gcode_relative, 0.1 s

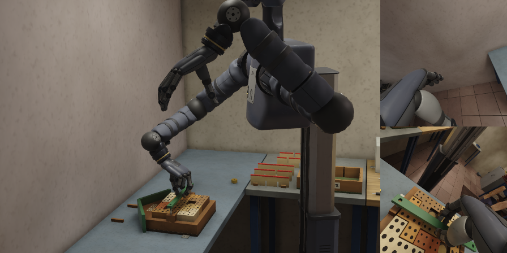R 369 -104 113, 0 1 -100, -92 40 0, 13, tips 16 32 125, 24 59 125, 7 59 125, -10 43 56, -22 41 51. L 354 495 568, 0 0 -100, -100 0 0, 96, tips 15 12 123, 21 -106 124, 4 -106 125, -13 -107 122, -28 -104 102. Base. Camera 410 1638 797, -5 -97 -24, -100 6 -4

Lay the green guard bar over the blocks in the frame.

T1 G91 G1 X0.3 Y-0.3 Z-1.3 A0.0 B0.0 C0.0 S0.5
